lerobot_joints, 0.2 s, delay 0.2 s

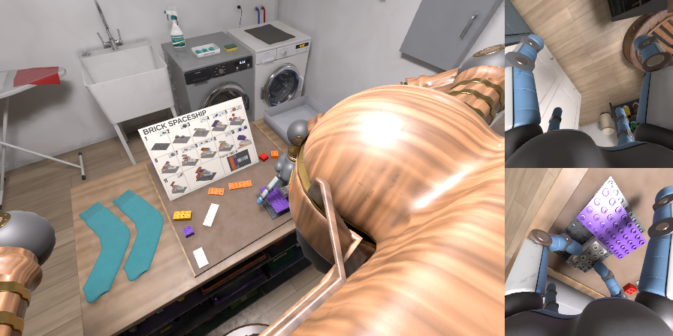R joints 103 99 -127 127 74 -55 46, 332 -578 924, 0 0 -100, 94 -35 0, 36, tips 0 -28 163, 135 0 167, 0 28 163, -133 0 168. L joints -28 76 88 116 -79 -98 4, 554 475 1067, 0 0 -100, 0 -100 0, 195, tips 0 110 179, 110 0 179, 0 -110 179, -110 0 179. Torso joints 427. Base. Head -50 48. Camera 86 -63 1669, 43 -50 -75, -76 -65 0
{"right_j1.pos": 103.5, "right_j2.pos": 99.2, "right_j3.pos": -126.5, "right_j4.pos": 126.9, "right_j5.pos": 73.8, "right_j6.pos": -55.3, "right_j7.pos": 46.1, "right_grip.pos": 19, "right_thumb_x.pos": 0.0, "right_thumb_y.pos": -28.2, "right_thumb_z.pos": 162.7, "right_index_x.pos": 135.0, "right_index_y.pos": -0.2, "right_index_z.pos": 166.6, "right_middle_x.pos": -0.2, "right_middle_y.pos": 27.8, "right_middle_z.pos": 162.8, "right_ring_x.pos": -133.1, "right_ring_y.pos": 0.2, "right_ring_z.pos": 167.5, "left_j1.pos": -28.3, "left_j2.pos": 76.4, "left_j3.pos": 87.6, "left_j4.pos": 115.5, "left_j5.pos": -78.6, "left_j6.pos": -98.0, "left_j7.pos": 3.8, "left_grip.pos": 100, "left_thumb_x.pos": 0.0, "left_thumb_y.pos": 109.7, "left_thumb_z.pos": 178.8, "left_index_x.pos": 109.8, "left_index_y.pos": 0.0, "left_index_z.pos": 178.8, "left_middle_x.pos": 0.0, "left_middle_y.pos": -109.8, "left_middle_z.pos": 178.8, "left_ring_x.pos": -109.8, "left_ring_y.pos": 0.0, "left_ring_z.pos": 178.8, "t1.pos": 427.0, "forward.pos": 0.0, "left.pos": 0.0, "turn_left.pos": 0.0, "pan.pos": -49.6, "tilt.pos": 48.4}

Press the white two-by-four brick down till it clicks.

{"right_j1.pos": 103.9, "right_j2.pos": 100.2, "right_j3.pos": -125.6, "right_j4.pos": 127.7, "right_j5.pos": 74.9, "right_j6.pos": -55.6, "right_j7.pos": 45.8, "right_grip.pos": 17, "right_thumb_x.pos": 0.0, "right_thumb_y.pos": -25.3, "right_thumb_z.pos": 162.6, "right_index_x.pos": 145.9, "right_index_y.pos": -0.2, "right_index_z.pos": 157.1, "right_middle_x.pos": -0.2, "right_middle_y.pos": 24.8, "right_middle_z.pos": 162.8, "right_ring_x.pos": -145.7, "right_ring_y.pos": 0.2, "right_ring_z.pos": 157.3, "left_j1.pos": -28.2, "left_j2.pos": 76.4, "left_j3.pos": 87.6, "left_j4.pos": 115.5, "left_j5.pos": -78.6, "left_j6.pos": -98.0, "left_j7.pos": 3.8, "left_grip.pos": 100, "left_thumb_x.pos": 0.0, "left_thumb_y.pos": 109.7, "left_thumb_z.pos": 178.8, "left_index_x.pos": 109.8, "left_index_y.pos": 0.0, "left_index_z.pos": 178.8, "left_middle_x.pos": 0.0, "left_middle_y.pos": -109.8, "left_middle_z.pos": 178.8, "left_ring_x.pos": -109.8, "left_ring_y.pos": 0.0, "left_ring_z.pos": 178.8, "t1.pos": 427.0, "forward.pos": 0.1, "left.pos": -0.1, "turn_left.pos": 0.0, "pan.pos": -49.6, "tilt.pos": 48.4}
